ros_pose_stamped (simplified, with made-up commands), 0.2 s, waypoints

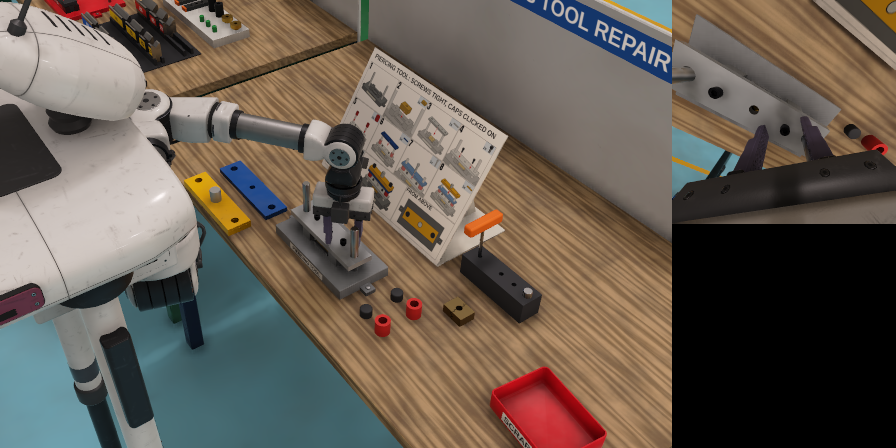R 642 84 77, -1 0 -100, 71 -71 -1, 46. Base. Camera -26 -871 1140, 42 62 -66, 82 -57 -1
pose: {position: {x: 0.6420, y: 0.0836, z: 0.0765}, orientation: {x: -0.924, y: -0.381, z: 0.004, w: 0.003}}
gripper: {position: 0.0458}
base: {forward: 0.0000, left: 0.0000, turn_left: 0.000}

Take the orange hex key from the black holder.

pose: {position: {x: 0.6420, y: 0.0836, z: 0.0835}, orientation: {x: -0.924, y: -0.381, z: 0.004, w: 0.003}}
